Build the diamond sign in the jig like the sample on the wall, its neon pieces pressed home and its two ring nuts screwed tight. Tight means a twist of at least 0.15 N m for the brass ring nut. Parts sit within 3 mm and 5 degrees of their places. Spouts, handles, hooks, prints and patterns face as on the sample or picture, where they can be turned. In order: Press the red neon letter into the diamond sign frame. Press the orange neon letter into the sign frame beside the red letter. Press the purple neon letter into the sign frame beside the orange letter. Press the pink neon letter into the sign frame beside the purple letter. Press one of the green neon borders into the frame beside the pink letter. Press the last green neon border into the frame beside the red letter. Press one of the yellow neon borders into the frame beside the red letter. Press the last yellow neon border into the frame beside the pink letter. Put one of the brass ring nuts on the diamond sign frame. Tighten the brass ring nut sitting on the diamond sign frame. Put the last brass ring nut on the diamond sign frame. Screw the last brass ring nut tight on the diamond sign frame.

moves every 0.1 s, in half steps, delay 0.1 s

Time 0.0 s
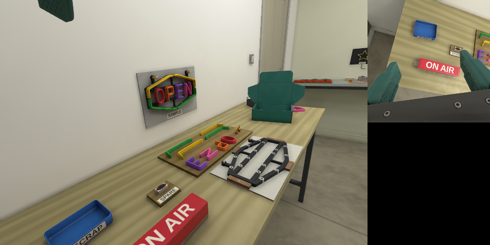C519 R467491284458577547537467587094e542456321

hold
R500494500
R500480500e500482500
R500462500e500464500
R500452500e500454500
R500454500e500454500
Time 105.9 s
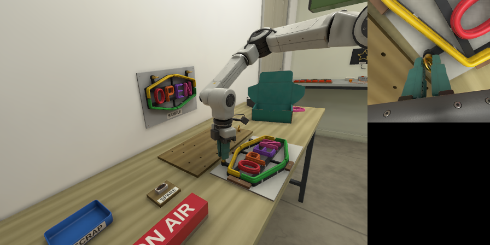C519 R531592399500600500536500407014e582488445

hold
hold
hold
R500500500500528500500
R500500500500560500500
R500500500500592500500
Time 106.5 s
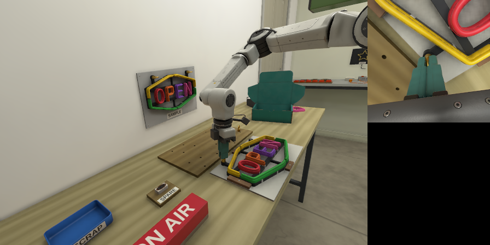C519 R531592399500600500524500403004e583488445

R500500500499612498500
R500500500499620498500e511518505
R500500500500622500500
R500500500500622500500
R500500500500622500500
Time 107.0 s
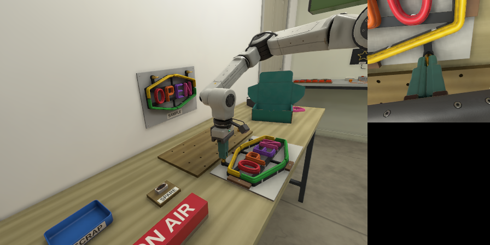C519 R531592399500600500430500428004e584491446

R500500500500622500500
R500500500500624500500
R500500500500624500500e515526504
R500500500500622500500
R500500500500622500500
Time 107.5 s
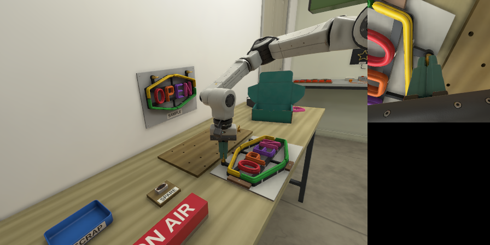C519 R531592399500600500405500531004e587496447

R500500500500622500500
R500500500500624500500
R500500500500624500500
R500500500500622500500
R500500500500622500500
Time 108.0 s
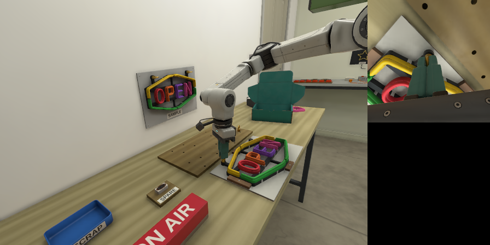C519 R531592399500600500486500599004e590502447

R500500500500622500500
R500500500500622500500
R500500500500622500500e518538498
R500500500500624500500
R500500500500624500500
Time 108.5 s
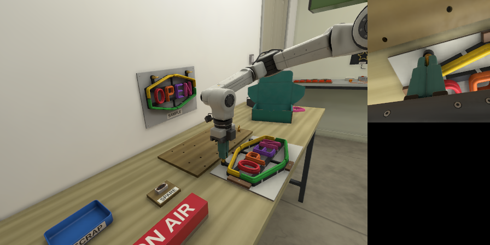C519 R531592399500600500582500557004e594510447

R502500499500622500500
R501500497500622500500
R501500497500620500500
R499500498500602500500
R500500500500578500531
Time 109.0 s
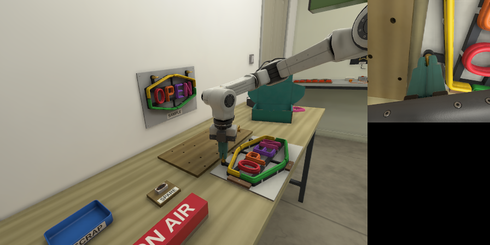C519 R531592399500600500588500453004e598519445

R500500500500544500500
R502500499500516500500
hold
hold
hold
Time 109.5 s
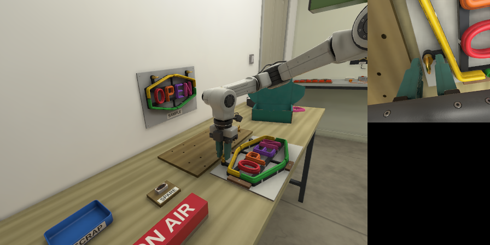C519 R531592399500600500572500431023e600523444

hold
hold
R500498500500496500500
R500498500500472500500
R500500500500442500500
R500500500500410500500
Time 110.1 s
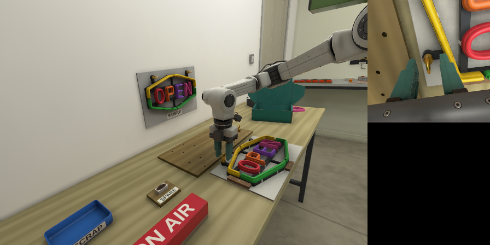C519 R531592399500600500574500433035e599522445

R500498500500390500500
R500498500500380500500
R501500502500378500500
R501500502500378500500
R500498500500378500500
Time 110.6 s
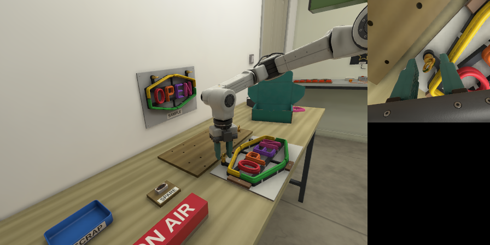C519 R531592399500600500596500528035e595513447

R500498500500376500500
R500498500500378500500e488476501
R500500500500378500500
R500500500500378500500
R501500502500378500500
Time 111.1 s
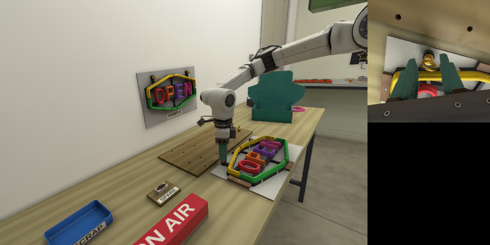C519 R531592399500600500518500598035e592505447

R500498500498378501500
R499498498499376498500
R500498500500376500500
R500500500500378500500
R500500500500378500500
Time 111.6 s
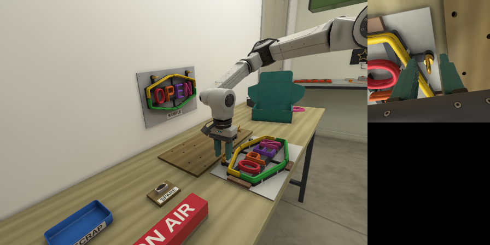C519 R531592399500600500419500559035e588497447

R499500498500378500500
R500498500500378500500e494486499
R500498500499378498500
R502500499499378498500
R500500500500378500500
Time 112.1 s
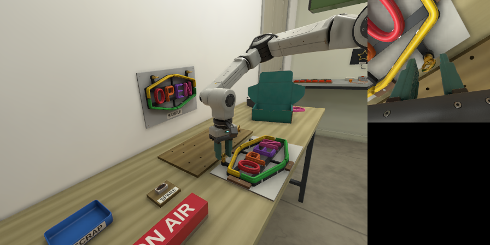C519 R531592399500600500411500454035e585493446

R500500500500376500500
R501500497500376500500
R502498499500382500465
R500498500500398500500
R500500500500420500500
